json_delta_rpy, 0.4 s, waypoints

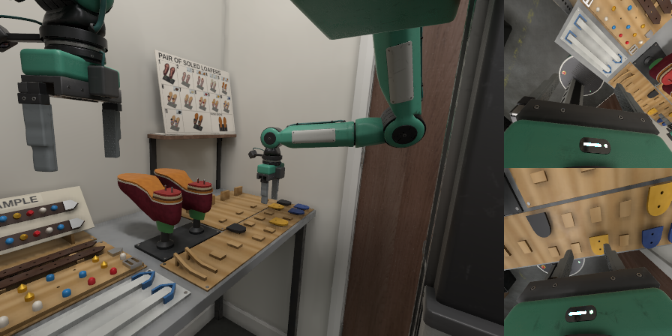R 369 -384 101, 0 0 -100, 1 -100 0, 60. L 340 193 301, 0 0 -100, 50 -86 0, 110. Base. Camera -37 343 353, 55 -82 -18, -83 -56 5

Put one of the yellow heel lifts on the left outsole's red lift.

{"right": {"position": {"x": -19.5, "y": -28.0, "z": -45.7}, "rotation": {"roll": -0.1, "pitch": -0.1, "yaw": 0.0}}, "left": {"position": {"x": -0.1, "y": 0.2, "z": -0.1}}, "base": {"forward": 0.0, "left": 0.1, "turn_left": 0.0}}
